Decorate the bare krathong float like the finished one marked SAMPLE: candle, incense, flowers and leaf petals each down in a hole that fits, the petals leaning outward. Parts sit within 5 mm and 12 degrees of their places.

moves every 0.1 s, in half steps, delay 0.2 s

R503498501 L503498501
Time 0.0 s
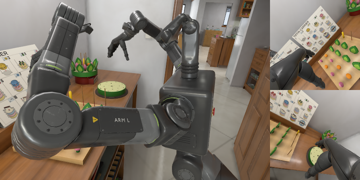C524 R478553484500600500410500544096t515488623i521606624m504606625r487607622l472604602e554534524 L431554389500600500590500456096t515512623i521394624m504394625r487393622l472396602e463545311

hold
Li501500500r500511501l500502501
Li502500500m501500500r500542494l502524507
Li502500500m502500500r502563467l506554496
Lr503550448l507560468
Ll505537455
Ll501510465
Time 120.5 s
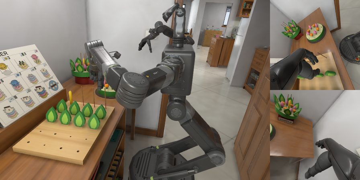C524 R525565614499600500419499559096t515488623i521606624m504606625r487607622l472604602e615546623 L457588447501598480506480402020t515471625i524435625m506436625r490460566l478461560e503556375

L495574420490528499500
L495568453494516499500
L496552476
L497528492498502501500
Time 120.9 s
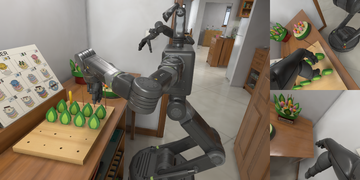C524 R525565614499600500419499559096t515488623i521606624m504606625r487607622l472604602e615546623 L456600427495596474483473405020t515471625i524435625m506436625r490460566l478461560e510558371

hold
L498500501
hold
hold
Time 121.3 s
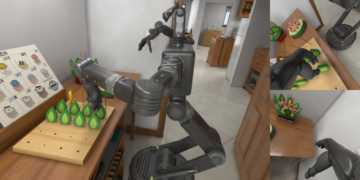C524 R525565614499600500419499559096t515488623i521606624m504606625r487607622l472604602e615546623 L456604426495596473482473406020t515471625i524435625m506436625r490460566l478461560e511558371

hold
hold
L498500504
L499500506
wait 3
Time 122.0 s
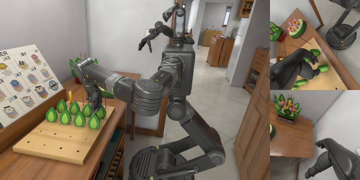C524 R525565614499600500419499559096t515488623i521606624m504606625r487607622l472604602e615546623 L456604426495596473482473406020t515471625i524435625m506436625r490460566l478461560e511558371

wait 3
L497518492
L496538486
L495550482499498498500
L496546486t500496500i500503500m500502500
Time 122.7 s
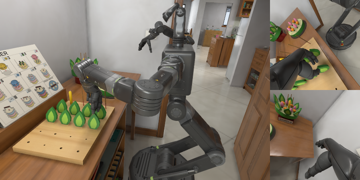C524 R525565614499600500419499559096t515488623i521606624m504606625r487607622l472604602e615546623 L456608425495596473482473406020t515471625i524435625m506436625r490460566l478461560e512558370

L497530492t500494500i500505500m500505500
L498512497t500494500i500505500
Lt500494500i500505500m500505500
Lt500495500i500505500m500505500
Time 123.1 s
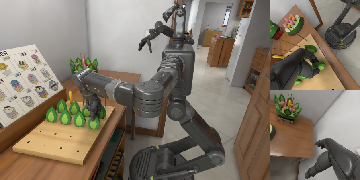C524 R525565614499600500419499559096t515488623i521606624m504606625r487607622l472604602e615546623 L456614423496596473483472405011t515465625i524440626m506440625r490460566l478461560e512559370

Lt500494500i500506500m500505500
Lt500496498i500502499m500501499
Lt501490496i499503498m499503498r500500499l501500499
Lt502485494i498505497m499505497r500500497l501500497
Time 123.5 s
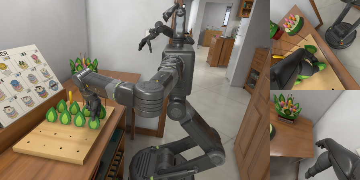C524 R525565614499600500419499559096t515488623i521606624m504606625r487607622l472604602e615546623 L456614423495596473483472405006t515463625i524443626m507442626r490460566l478461559e512559370

Lt502484495i498507498m499507497
L498494501t502486495r500500497l501500497
L498470501i499508497r500500497l501499498
L498440501l500500498
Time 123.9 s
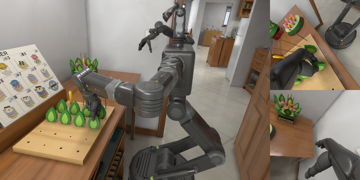C524 R525565614499600500419499559096t515488623i521606624m504606625r487607622l472604602e615546623 L456614423496596473483472405004t515461624i523443626m506442625r491460562l479461556e512559370

L499404506r500500497l500500498
L499378510
L499364520r499500497l500499498
L500366533e452474522
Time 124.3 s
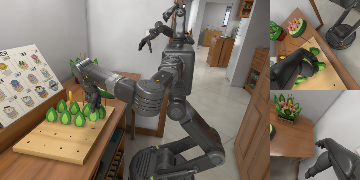C524 R525565614499600500419499559096t515488623i521606624m504606625r487607622l472604602e615546623 L456594424495596473483473405004t515462624i524443625m506443625r491460559l479461554e511557371

L503378558
L505396583t501486495r500499499l500499499
L506440611501500497500
L507480630
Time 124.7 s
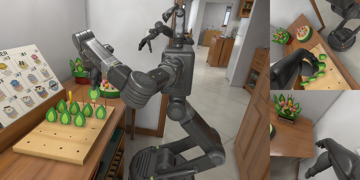C524 R525565614499600500419499559096t515488623i521606624m504606625r487607622l472604602e614547623 L457571437495596473483472405004t515462624i524443625m506443625r490459557l478459552e500552377

L509508640r500499499l500499499
L509518640
L509522640e432490579
L509524640503500501500r500498499e437490582
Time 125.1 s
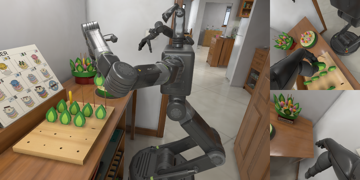C524 R525565614500600500419499559096t515488623i521606624m504606625r487607622l472604602e614547623 L458571461496596473483472405004t515462624i524443625m506443625r490458557l478458551e485550390

L511522639e439492593
L511524639e441498604
L509522640503502501500e449494608
L508524639
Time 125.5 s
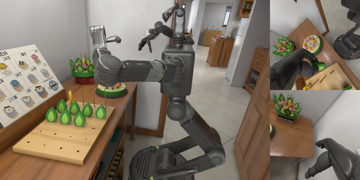C524 R525565614500600500419500559096t515488623i521606624m504606625r487607622l472604602e614547623 L461576489496596473482473405004t515462624i524443625m506443625r490457556l478458551e472548409

L508522639503500501500
L509524636
L509522636503500501500e484500621
L510522638e494498629
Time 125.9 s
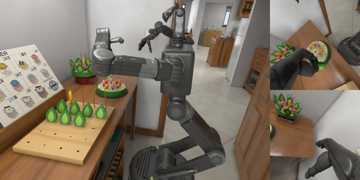C524 R525565615500600500419500559096t515488623i521606624m504606625r487607622l472604602e615546623 L463581521496596473482473405004t515462624i524443625m506443625r490457556l478458551e465547433

L509522636503500501500e505498626
L507524637e515502634
L507532634503500501500e525506628
L507542630503500501500e535500628
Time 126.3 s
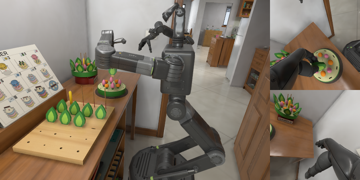C524 R525565615500600500419500559096t515488623i521606624m504606625r487607622l472604602e614546623 L466586549497597474482474405004t515462624i524443625m506443625r490457556l478458551e466547459

L506560607e536508601
L503572580
L500570543
L497552514
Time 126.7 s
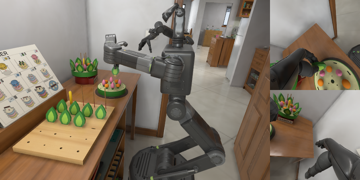C524 R525565615500600500419500559096t515488623i521606624m504606625r487607622l472604602e614546624 L467596568497597474482474405004t515462624i524443625m506443625r490457556l478458551e472549481

L494528499
hold
hold
hold
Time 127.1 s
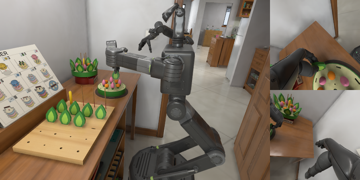C524 R525565614500600500419500558096t515488623i521606624m504606625r487607622l472604602e614547624 L467603570497597475482475405004t515462624i524443625m506443625r490457556l478458551e473553483

hold
hold
L499498496
L501498494
hold
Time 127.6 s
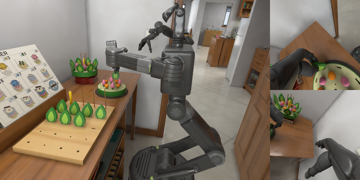C524 R525565615500600500419500559096t515488623i521606624m504606625r487607622l472604602e614546623 L467603570497597475482475405004t515462624i524443625m506443625r490457556l478458551e473553483

hold
hold
Lm500507496
hold
hold
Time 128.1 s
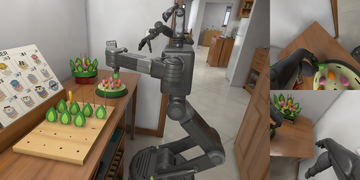C524 R525565615500600500419500559096t515488623i521606624m504606625r487607622l472604602e614546624 L467603570497597475482475405004t515462624i524443625m506443625r490457556l478458551e473553483

L501500497
L499504496
L499506496
L499506496
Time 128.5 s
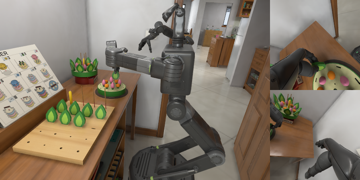C524 R525565615500600500419500559096t515488623i521606624m504606625r487607622l472604602e614546624 L467604570497597475482475405004t515462624i524443625m506443625r490457556l478458551e473554482

L501504497
L499506498
L499506498
L501508497
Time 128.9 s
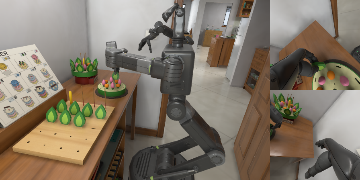C524 R525565615500600500419500559096t515488623i521606624m504606625r487607622l472604602e614546624 L467605570497597475482475405004t515462624i524443625m506443625r490457556l478458551e473555482

L502508499
L503510498501498502500
L503510498502498503500
L502512496503496505500
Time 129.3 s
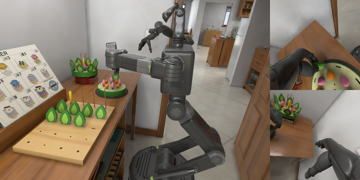C524 R525565615500600500419500559096t515488623i521606624m504606625r487607622l472604602e614546624 L467607570497597475482475405004t515462624i524443625m506443625r490457556l478458551e473556482

L502510496
hold
hold
hold
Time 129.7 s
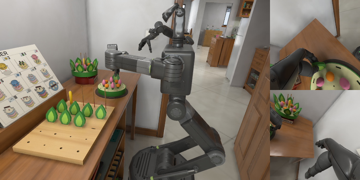C524 R525565615500600500419500559096t515488623i521606624m504606625r487607622l472604602e614546623 L467609569495597476484476404004t515462624i524443625m506443625r490457556l478458551e472556481

Lt501491497i499505498m500505498
L501496497t500498500i500501500m500501500
Lt500501500i500499500m500499500
Lt500501500i500498500m500498500
Lt500501500i500498500m500498500
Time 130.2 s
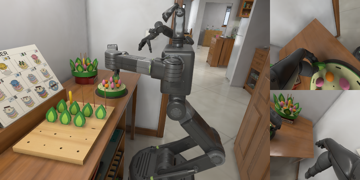C524 R525565615500600500419500559096t515488623i521606624m504606625r487607622l472604602e614546623 L468609569495597476484476404007t514464625i524442625m506441625r490457556l478458551e472556481

Lt500502500i500497500m500498500
Lt500505500i500496500m500496500r500501502l500501501
L500492500i500497500m500497500r500504504l501503503
L501470504m500499500r500501505l500501504
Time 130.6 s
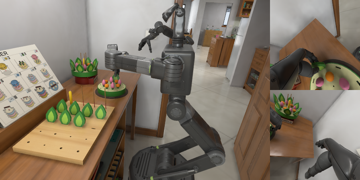C524 R525565615500600500419500559096t515488623i521606624m504606625r487607622l472604602e614546623 L468609569495597476484476404012t514466625i524439625m507439625r490457556l478458551e472556481

L502442503t501502500i500499500m500499500r500501503l500501503e507464510
L496422472t501502500i500498500m500499500r500499504l500499504e493452478
L487420430l501501504e477454436
L478440390500500500500r500499503l501501504e466470398
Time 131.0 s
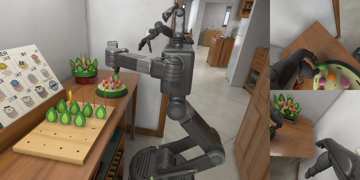C524 R525565615499600500419500559096t515488623i521606624m504606625r487607622l472604602e614546623 L467600569495597476484476404018t515469625i524437625m507436625r490459561l478460556e472550480

L473464369r500500502e467484385
L471482358497500499500e474496373
L473488357r500501501e484502374
L471490358e494504372
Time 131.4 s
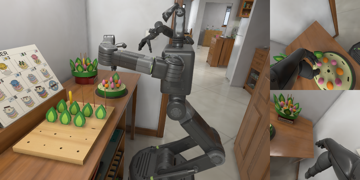C524 R525565614500600500419500558096t515488623i521606624m504606625r487607622l472604602e614546623 L462591545494597476485476404019t515470625i524435625m507436625r490459565l479461559e465546457

L471492358499502498500r500501501e504506372
L473494357e513510379
L472492356496502498500e522508382
L470490357e532506385
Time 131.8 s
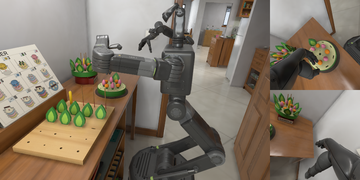C524 R525565615500600500419500559096t515488623i521606624m504606625r487607622l472604602e614547623 L456589517494597476484475404019t515470625i524435625m507436625r490460566l479461560e465548431

L471492358e537508394
L471492358e546508395
L471492358
L470490357
